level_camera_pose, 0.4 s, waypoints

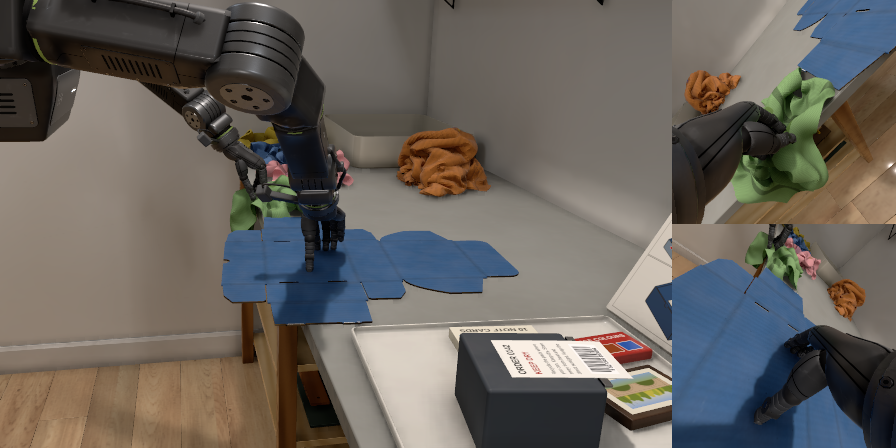R -24 378 1087, 1 100 4, 15 -4 99, 81, tips 13 -13 102, 18 89 104, 3 89 104, -11 90 102, -24 88 86. L -175 365 1428, -2 100 0, -100 -2 -8, 0, tips 23 -47 102, 18 -56 106, 4 -45 105, -11 -44 103, -23 -46 92. Base. Camera 390, 1 28 96, 100 -3 0
R494595522501600504515496599081t500500500i500500500m500500500r500500500l500500500 L456591607498600500400498492000t500500500i500500500m500500500r500500500l500500500 B500500500

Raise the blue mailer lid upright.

R494597521501600503515497599080t501504501m500500502 L457590611499600500401499488000t494478486i499520493m500506497
